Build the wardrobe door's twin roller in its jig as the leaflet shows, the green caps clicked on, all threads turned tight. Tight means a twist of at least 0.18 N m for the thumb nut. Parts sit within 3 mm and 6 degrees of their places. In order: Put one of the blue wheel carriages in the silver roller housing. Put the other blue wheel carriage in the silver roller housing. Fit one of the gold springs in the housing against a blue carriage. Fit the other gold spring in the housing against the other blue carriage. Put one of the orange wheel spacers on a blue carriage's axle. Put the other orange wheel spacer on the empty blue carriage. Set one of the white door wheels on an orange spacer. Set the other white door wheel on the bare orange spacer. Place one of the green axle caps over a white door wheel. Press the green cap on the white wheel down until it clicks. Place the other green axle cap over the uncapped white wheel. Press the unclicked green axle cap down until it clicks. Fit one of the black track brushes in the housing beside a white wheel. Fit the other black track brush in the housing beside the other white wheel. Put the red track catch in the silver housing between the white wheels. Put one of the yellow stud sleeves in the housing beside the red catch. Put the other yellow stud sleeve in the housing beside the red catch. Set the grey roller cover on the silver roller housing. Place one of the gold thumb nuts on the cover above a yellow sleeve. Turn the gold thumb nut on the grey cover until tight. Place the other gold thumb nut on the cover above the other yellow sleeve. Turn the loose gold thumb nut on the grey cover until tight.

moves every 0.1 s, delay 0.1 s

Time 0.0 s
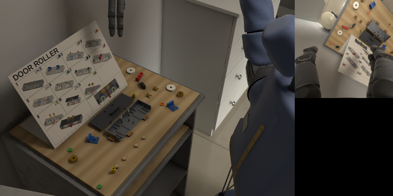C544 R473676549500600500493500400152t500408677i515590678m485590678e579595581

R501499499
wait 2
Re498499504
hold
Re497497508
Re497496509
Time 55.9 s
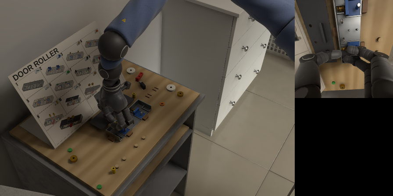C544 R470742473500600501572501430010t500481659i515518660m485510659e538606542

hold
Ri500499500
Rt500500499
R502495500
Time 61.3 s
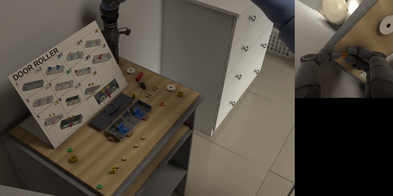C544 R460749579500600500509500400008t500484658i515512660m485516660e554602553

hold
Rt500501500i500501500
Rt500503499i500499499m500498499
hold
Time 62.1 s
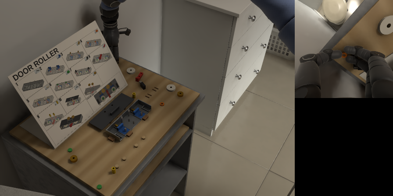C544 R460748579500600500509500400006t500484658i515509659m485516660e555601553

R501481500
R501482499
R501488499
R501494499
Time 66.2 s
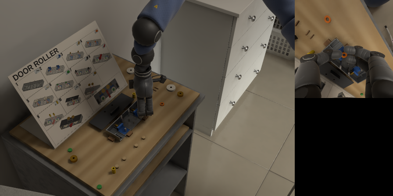C544 R495741490500600500517500401006t500484658i515509659m485516660e560591552

R501499500
R501499501
Rt500502500m500495497
hold
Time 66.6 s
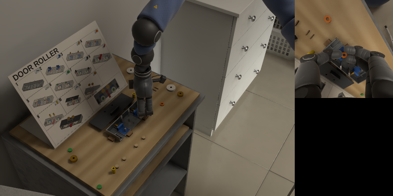C544 R495741490500600500517500401006t500484658i515509659m485516660e560591552

hold
R501499499501500500500
R502501499
R502502499
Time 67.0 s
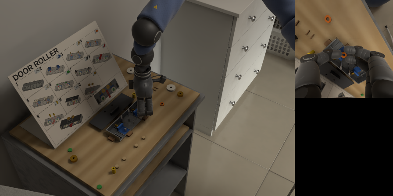C544 R495741490500600500517500401006t500483659i515509659m485515659e559592552

R502503499
R502504499
R501505500
R501504500
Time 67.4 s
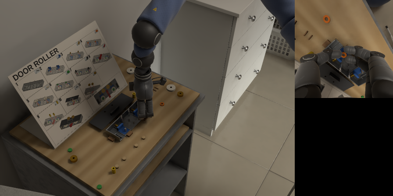C544 R496744490500600500517500401006t500483659i515509659m485515659e558593552

R501502500500499499500
R502500499
R501499499500500500500t500504498i500499500m500496499
hold
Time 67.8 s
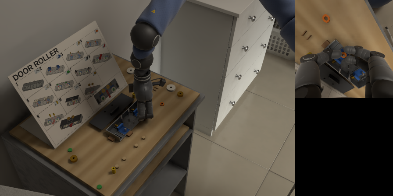C544 R496745490501600500518500402006t500484659i515509659m485515660e557594552

hold
hold
hold
hold
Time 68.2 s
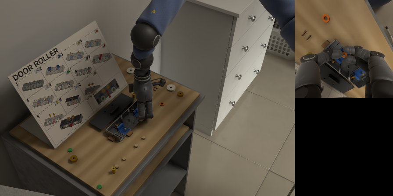C544 R495745490501600500517500402005t500484659i515508659m485516660e558594552

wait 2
Rt500501499m500498499
Rt500499500m500499500
Rt500498500i500502500m500502500
Rt500497500i500503500m500503500
Rt500497500i500508501m500504500
Ri500508501m500501500
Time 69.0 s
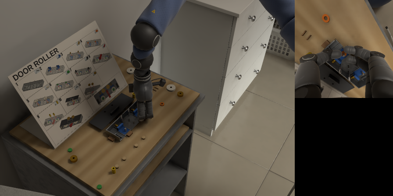C544 R495745490501600500517500402009t500482659i515510659m485517660e558594552

hold
hold
R502496500
R502493500
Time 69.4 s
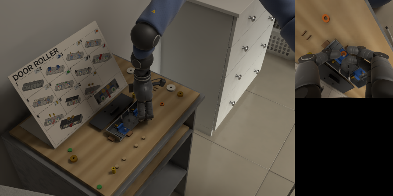C544 R496745490501600500517500402014t500481659i515517660m485518660e558594552

R503488501500499500500
R506483503500496500500
R514482510500491500500
R524485519500484501500
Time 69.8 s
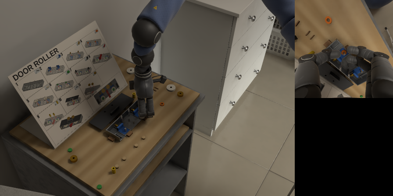C544 R497740491501600500522500402015t500481659i515517660m485518660e563588552

R531493525500479501500
R533504528500477500500
R528511523500480500500
R518513514500487500500
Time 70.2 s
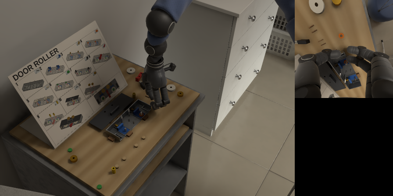C544 R509739501500600500550500413015t500481659i515517660m485518660e573579552

R509508507500494500500
R504503502
R502499500
hold
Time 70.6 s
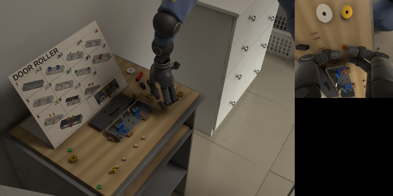C544 R513743504500600500557500418015t500481659i515517660m485518660e574579553

hold
R501502499t500498500i500503501m500502500
R501507500
R501511500i500502500
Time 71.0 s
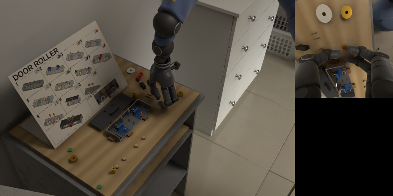C544 R513743504500600500557500418015t500480659i515518660m485518660e574579553

R500513500i500501500
R501510500
R502505500
R502501499
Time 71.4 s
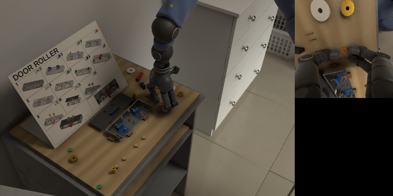C544 R513748504500600500557500418019t500479659i515520660m485520660e571583553

hold
Ri500501500
hold
Rt500504500i500496500m500496500
R502500500t500505500m500495500
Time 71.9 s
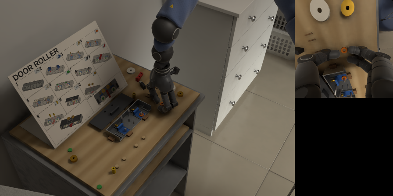C544 R513749504500600500557500418018t500479659i515519660m485519660e570583553

Ri500495500
Rt500504500i500495500m500495500
R502500500t500503500i500495500m500495500
Rt500500501i500499500m500495500
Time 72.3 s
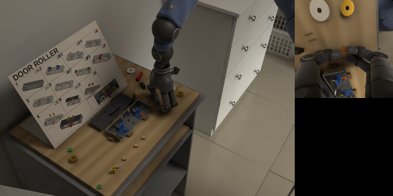C544 R513748504500600500557500418009t500483659i515515660m485513660e571583553

Rt500498500i500501500m500495500
Rm500495500
Rt500501500i500499500m500500499
Rt500503499i500498499m500500499
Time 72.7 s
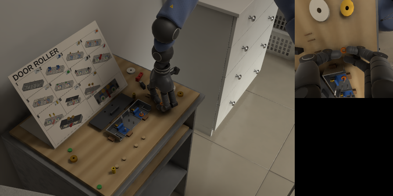C544 R513749504500600500557500418007t500482658i515515660m485509660e570583553

Rt500504499i500497499m500500499
R502498500
R502496500
R502489500i500496499
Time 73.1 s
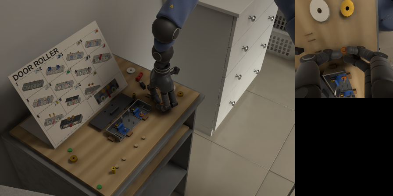C544 R513748504500600500557500418006t500484658i515515660m485509659e571583553

R501483500500499500500m500499500
R501482499
R501485499500500500500
R501491500
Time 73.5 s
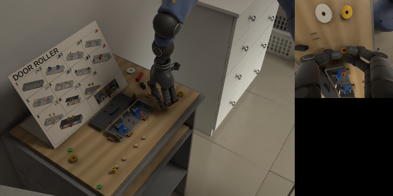C544 R513742504500600500557500418006t500484659i515515661m485509659e574579552

hold
hold
hold
R497494494500496500500
